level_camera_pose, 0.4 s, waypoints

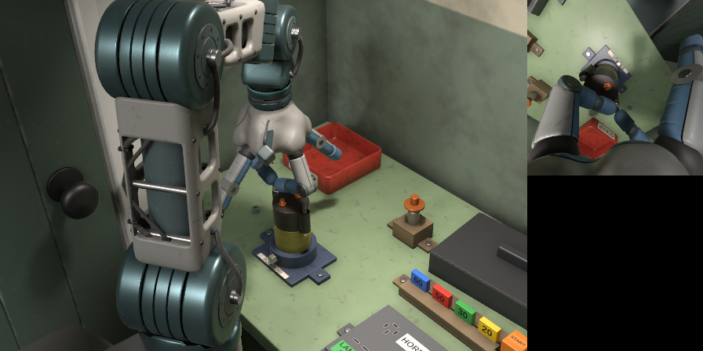R -26 659 861, 0 100 0, -65 0 76, 4, tips 0 -11 128, 122 0 140, 0 12 128, -120 0 141. Camera 767, -4 59 81, 100 7 0
R493665465500600500435500576004t500500500i500500500m500500500r500500500

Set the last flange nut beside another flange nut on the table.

R494664465500600499400500498000t500504497m500495495
